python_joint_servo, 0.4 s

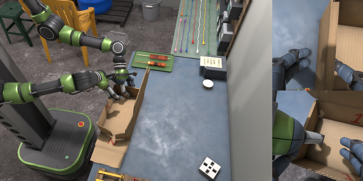R joints -27 3 87 43 -57 72, 538 73 865, 55 20 -81, 32 -95 -1, 77, tips 0 -45 146, 12 50 146, -12 50 147. L joints 0 10 72 51 -73 68, 582 122 804, 32 -14 -94, -7 -99 12, 30, tips 0 24 145, 12 -23 147, -12 -23 147. Torso joints 713. Base. Camera 797 -524 1684, -16 59 -79, 97 22 -4
right.servo_j([-0.474, 0.053, 1.518, 0.757, -0.996, 1.256])
right.gripper.move(0.077)
right.move_thumb(0.000, -0.045, 0.146)
right.move_index(0.012, 0.050, 0.146)
right.move_middle(-0.012, 0.050, 0.147)
left.servo_j([0.003, 0.171, 1.254, 0.888, -1.277, 1.191])
left.gripper.move(0.030)
left.move_thumb(0.000, 0.024, 0.145)
left.move_index(0.012, -0.023, 0.147)
left.move_middle(-0.012, -0.023, 0.147)
torso.move(0.713)
base.move(0.000, 0.000, 0.000)

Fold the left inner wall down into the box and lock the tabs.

right.servo_j([-0.484, 0.046, 1.559, 0.708, -1.021, 1.300])
right.gripper.move(0.075)
right.move_thumb(0.000, -0.043, 0.146)
left.servo_j([0.003, 0.170, 1.256, 0.888, -1.276, 1.190])
